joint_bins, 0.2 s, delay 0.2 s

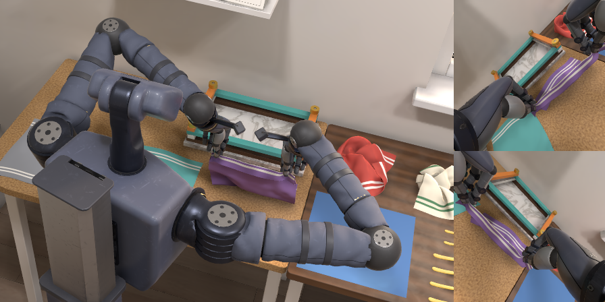R joints 89 66 -76 127 -100 73 -144, 452 -201 921, -8 -2 -100, 88 46 -8, 0, tips 14 40 125, 22 50 126, 4 50 126, -13 47 122, -27 49 109. L joints 109 16 -95 122 75 -91 111, 404 -22 921, -8 -3 -100, -99 -6 9, 0, tips 15 -41 125, 21 -52 126, 5 -51 126, -12 -47 122, -28 -49 109. Torso joints 563. Base. Camera -729 -630 2144, 65 33 -69, 52 -85 8

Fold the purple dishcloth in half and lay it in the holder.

121 134 125 136 123 125 130 0 128 128 128 128 128 128 128 128 128 128 128 128 128 128 128 123 124 123 132 125 131 138 0 128 128 128 128 128 128 128 128 128 128 128 128 128 128 128 128 128 128 128
